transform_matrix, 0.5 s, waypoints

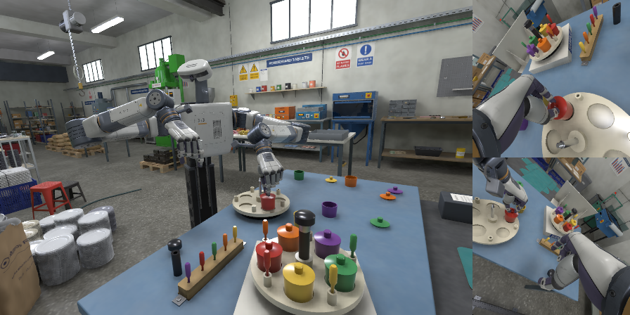R 499 -220 238, 0 0 -100, 91 42 0, 47, tips 15 4 124, 15 89 125, 6 43 74, -10 40 66, -22 39 60. L 585 23 104, 4 1 -100, -96 26 -4, 4, tips 15 -31 125, 16 -56 126, 6 -45 63, -11 -43 56, -22 -42 51. Base. Camera 1217 -420 416, -87 44 -23, 47 88 -5
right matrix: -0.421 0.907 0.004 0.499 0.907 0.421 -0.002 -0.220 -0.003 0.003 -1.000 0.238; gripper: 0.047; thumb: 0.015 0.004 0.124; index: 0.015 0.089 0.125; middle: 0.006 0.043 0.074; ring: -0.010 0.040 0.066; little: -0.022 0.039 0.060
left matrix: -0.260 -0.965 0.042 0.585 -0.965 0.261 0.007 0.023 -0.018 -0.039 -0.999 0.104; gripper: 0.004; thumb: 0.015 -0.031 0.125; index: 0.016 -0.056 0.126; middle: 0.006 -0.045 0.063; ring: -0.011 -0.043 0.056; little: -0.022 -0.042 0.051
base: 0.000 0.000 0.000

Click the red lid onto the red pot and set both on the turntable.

right little: -0.021 0.039 0.060
left matrix: -0.261 -0.964 0.042 0.585 -0.965 0.261 0.007 0.022 -0.018 -0.039 -0.999 0.094; gripper: 0.000; thumb: 0.016 -0.047 0.120; index: 0.018 -0.041 0.120; ring: -0.011 -0.043 0.055
